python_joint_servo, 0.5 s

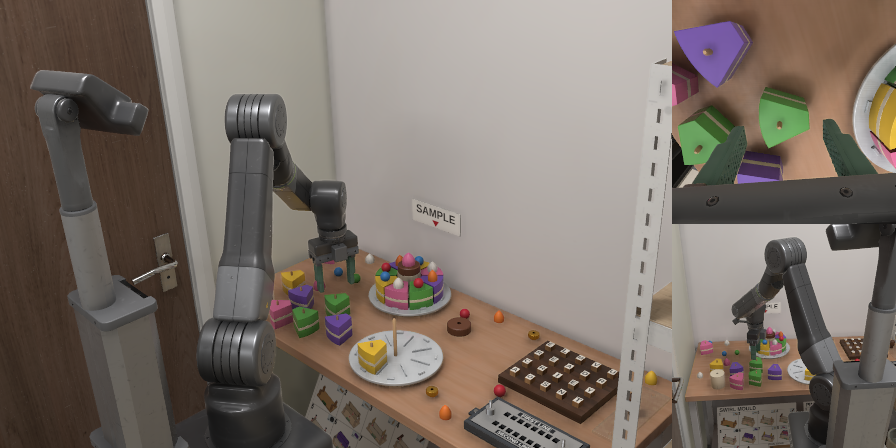R joints -36 40 88 0 52 -38, 495 234 90, -1 0 -100, 96 -28 -1, 70. Torso joints 493. Base. Camera -555 -1050 999, 58 70 -41, 75 -66 -7
arm.servo_j([-0.624, 0.694, 1.541, 0.005, 0.910, -0.668])
arm.gripper.move(0.070)
torso.move(0.493)
base.move(0.000, 0.000, 0.000)

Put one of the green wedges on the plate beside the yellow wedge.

arm.servo_j([-0.622, 0.768, 1.577, -0.002, 0.796, -0.684])
